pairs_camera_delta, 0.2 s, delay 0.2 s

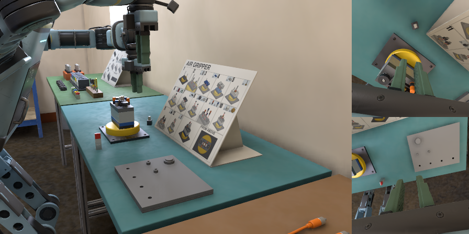R -87 -154 808, 1 96 29, 43 25 -87, 23. L -150 -106 1175, 1 96 28, 78 16 -60, 15. Base. Camera 381, -1 -96 -28

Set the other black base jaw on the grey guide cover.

R: position x=+0 y=+0 z=+0 rotation rx=-0.1 ry=+0.0 rz=+0.0 | L: position x=+13 y=+7 z=+23 rotation rx=+0.1 ry=+17.0 rz=+4.9
